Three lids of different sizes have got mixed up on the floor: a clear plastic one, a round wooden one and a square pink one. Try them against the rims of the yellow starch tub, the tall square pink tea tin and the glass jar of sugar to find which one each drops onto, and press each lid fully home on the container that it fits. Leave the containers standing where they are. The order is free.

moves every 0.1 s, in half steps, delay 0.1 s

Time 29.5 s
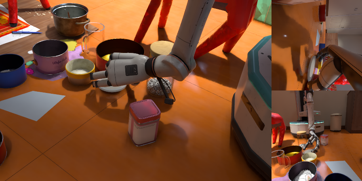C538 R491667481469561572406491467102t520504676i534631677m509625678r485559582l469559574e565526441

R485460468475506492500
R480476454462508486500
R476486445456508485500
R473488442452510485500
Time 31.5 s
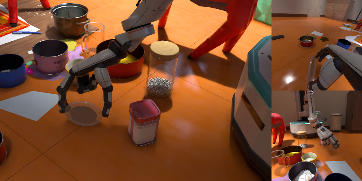C538 R473659427495586450401504516102t519505676i534631678m509625678r485559582l469559574e565519441

R485510445451514509500
R484512447453516508500
R485514454460514509500
R489520463465512507500
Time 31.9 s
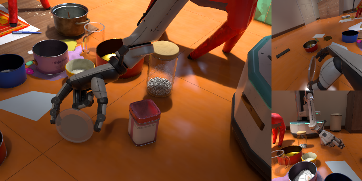C538 R469660413485564424403507525102t519505676i534631678m509625678r485559582l469559574e565534441

R494524477478508504500
R498526490
R499518497
hold
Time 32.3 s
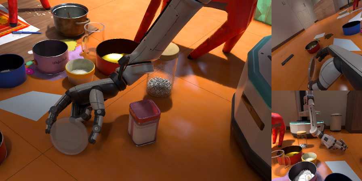C538 R467665407480550416404509528102t519505676i534631678m509625678r485559582l469559574e566547439

hold
R500498500
Rt501505501i499494501
Rt500502500i500497500
Rt500499500i500501500
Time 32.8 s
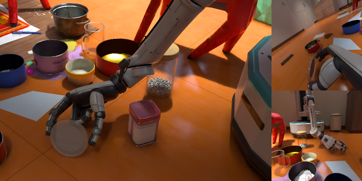C538 R467666407479550416405508529102t519504676i534631678m509625678r485559582l469559574e567548439

Rm500501500
Rt500499500i500502500m500503500
Rt500498500i500502500m500504500
Rt500495500i500504500m500506500r500500501l500500501
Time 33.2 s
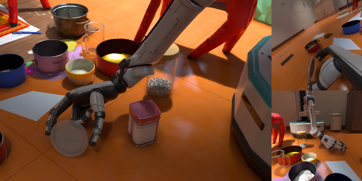C538 R467666407479550416405508529105t519503676i534633678m509626678r485559582l469559574e567548439

Rt501491500i500509500m500511500r500499503l501497504
Rt502491500i499506500m500512500r501496505l500498504
Ri499504500r500498508
Ri499500500l501498504
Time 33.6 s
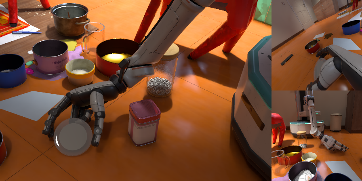C538 R467666407479550416405508529124t520494676i534641678m509638678r486557585l469556578e567548439

Rr500501505l502498504
Rr500500503l501499504
Rr500500502
Rl500500502
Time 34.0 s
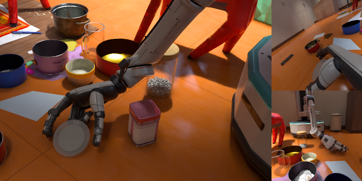C538 R467666407479550416405508529128t521492676i533641678m509641678r486557593l470555583e567548439

Rl500501502
hold
R501494512503500499500
R504490527507500499500
R504486536510500498500
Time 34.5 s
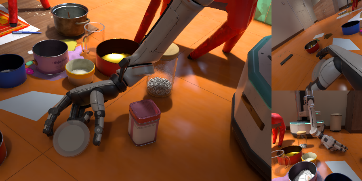C538 R467665409479551417405508529128t521491676i533641678m509641678r486557593l470556585e566548439

R508490533511498496500
R504490527514496498500
R503492517521492499500
R499492506526486502500
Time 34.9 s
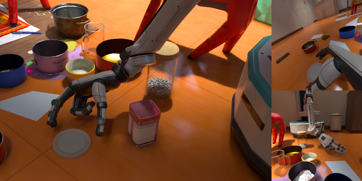C538 R468664416481559422404507528128t521491676i533641678m509641678r486557593l470556585e566541442

R498492499530480502500
R498494495535478502500
R497492492538476504500
R498494490540474504500
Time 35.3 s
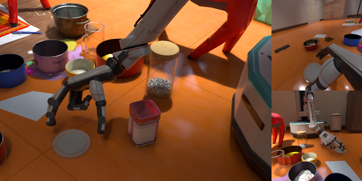C538 R468664417490576436401500515128t521491676i533641678m509641678r486557593l470556585e565534440

R496492491543472504500
R498494490543472504500
R497494487543472504500
R500498487541474503500
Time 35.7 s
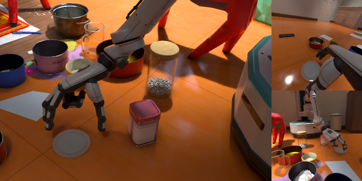C538 R468664416498592462400495493128t521491676i533641678m509641678r486557593l470556585e563527435

R499498488535478502500
R501498489530482504500
R500496491525484504500
R502498492524484501500
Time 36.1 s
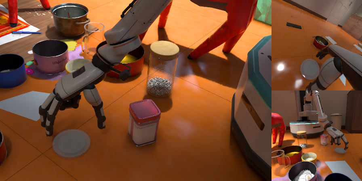C538 R468664415500599486403497476128t521491676i533641678m509641678r486557593l470556585e562521428

R499498493524484501500
R499498493517490502500
hold
hold
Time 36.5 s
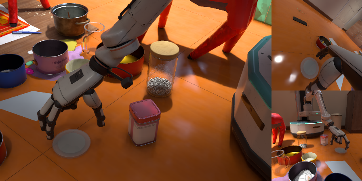C538 R468664415500600500405500467128t521491676i533641678m509641678r486557593l470556585e562519424

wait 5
Rt501499500i498502500m499483498
Rt500496500i493505500m498453485
Rt501494500i491506499m499431454
Rt500495499i491504498m501444437
